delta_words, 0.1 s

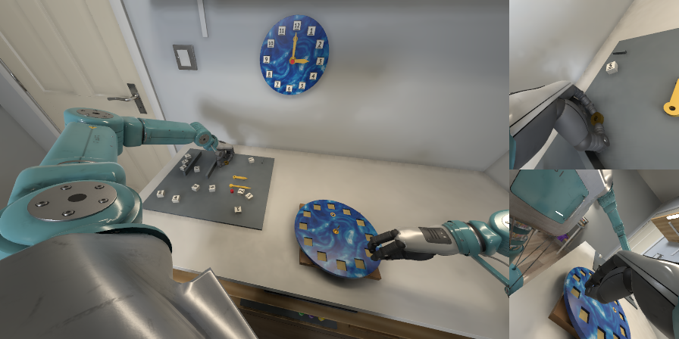R 294 422 172, -40 91 8, -90 -41 18, 0, tips 15 41 124, 21 51 125, 4 50 125. L -130 497 618, -1 100 0, -54 -1 -84, 13, tips 17 -22 107, 19 -57 109, 7 -44 70. Base. Head 47 41. Camera 502, 0 66 76, 100 0 0

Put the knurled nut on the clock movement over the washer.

R right 0t501503499i500497499m500500500 L up 8 away 1 tipaway 0 close 3t499500499i500504498m500500497 B500500500
